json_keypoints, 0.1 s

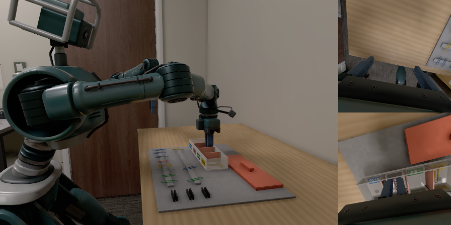R 528 -16 29, 1 -1 -100, -1 -100 1, 10. L 344 282 146, 0 0 -100, 0 -100 0, 110. Base. Camera 258 -800 305, 15 98 -16, 99 -16 -2
{"right": {"points": [526.6, -14.6, 149.0, 527.8, -0.5, 28.9, 527.6, -30.8, 29.1]}, "left": {"points": [344.1, 281.8, 266.0, 344.0, 216.8, 146.0, 344.0, 346.8, 146.0]}, "base": [0.0, 0.0, 0.000]}

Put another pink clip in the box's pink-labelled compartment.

{"right": {"points": [526.1, -14.7, 147.7, 527.4, -1.4, 27.7, 527.3, -29.8, 27.9]}, "left": {"points": [344.0, 281.9, 266.0, 343.9, 216.9, 146.0, 343.9, 346.9, 146.0]}, "base": [-0.2, -0.1, 0.000]}
